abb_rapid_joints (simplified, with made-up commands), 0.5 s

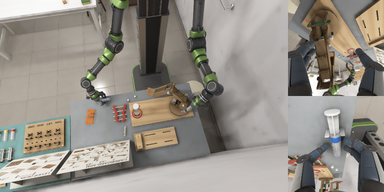R joints 53 14 60 46 -68 117, 418 -496 821, -1 34 -94, -100 -3 0, 38, tips 0 -28 145, 12 27 146, -12 27 147. L joints 0 27 76 43 -80 144, 638 102 1037, -18 -30 -94, 72 -69 9, 104, tips 0 61 146, 12 -60 147, -12 -60 147. Torso joints 780. Base. Camera 942 -229 2096, -36 5 -93, 16 99 -1
T_ROB_R: MoveAbsJ [52.8,13.5,59.8,46.3,-68.5,117.0], v10, fine, tool0;
T_ROB_R: g_MoveTo 37.6;
T_ROB_R: Set_thumb [0.0,-27.9,145.4];
T_ROB_R: Set_index [11.5,26.8,146.1];
T_ROB_R: Set_middle [-11.5,26.8,146.8];
T_ROB_L: MoveAbsJ [-0.1,26.7,75.8,43.3,-79.9,143.7], v10, fine, tool0;
T_ROB_L: g_MoveTo 103.7;
T_ROB_L: Set_thumb [0.0,60.7,145.7];
T_ROB_L: Set_index [11.5,-60.2,147.1];
T_ROB_L: Set_middle [-11.5,-60.2,146.6];
Set_torso [780.0];
Set_base [0.0,0.0,0.0];

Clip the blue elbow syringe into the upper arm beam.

T_ROB_R: MoveAbsJ [52.8,13.6,59.5,46.6,-68.3,116.8], v10, fine, tool0;
T_ROB_R: g_MoveTo 24.1;
T_ROB_R: Set_thumb [0.0,-20.0,145.3];
T_ROB_R: Set_index [11.5,21.3,146.6];
T_ROB_R: Set_middle [-11.5,17.7,146.9];
T_ROB_L: MoveAbsJ [-0.2,26.8,75.7,43.3,-79.9,143.7], v10, fine, tool0;
T_ROB_L: g_MoveTo 103.9;
T_ROB_L: Set_thumb [0.0,60.4,145.6];
T_ROB_L: Set_index [11.5,-60.3,147.1];
T_ROB_L: Set_middle [-11.5,-59.5,146.5];
